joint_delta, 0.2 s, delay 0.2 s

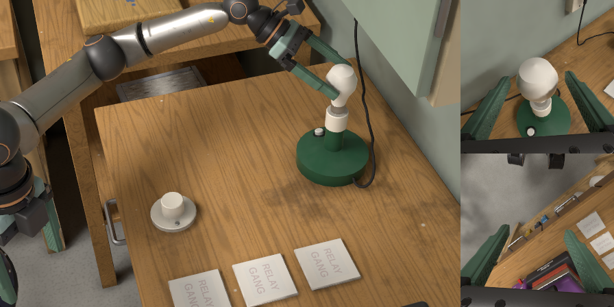R joints 154 -3 -118 64 -22 100 -124, 347 25 320, 0 0 -100, 0 100 0, 80. L joints 102 87 -77 61 -80 56 -24, 506 691 217, 85 11 -51, 12 -99 -1, 80. Torso joints 272. Camera 835 -333 1054, -35 63 -70, 88 47 -1

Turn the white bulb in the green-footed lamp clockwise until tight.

L524625555684461576586500
